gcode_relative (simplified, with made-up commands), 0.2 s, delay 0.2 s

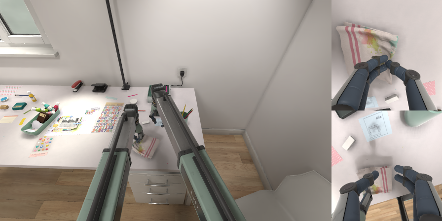R 703 63 872, 0 0 -100, -34 -94 0, 34, tips 0 -26 145, 12 25 147, -12 25 146. L 637 197 789, 0 -1 -100, 30 95 -1, 0, tips 0 5 146, 12 -5 147, -12 -5 147. Camera 44 3 1574, 74 2 -67, 3 -100 0

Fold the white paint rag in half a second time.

T1 G91 G1 X0.0 Y0.0 Z0.0 A0.0 B0.0 C0.0 S34.3
T2 G91 G1 X0.4 Y3.3 Z-1.1 A-2.0 B0.7 C0.2 S0.0
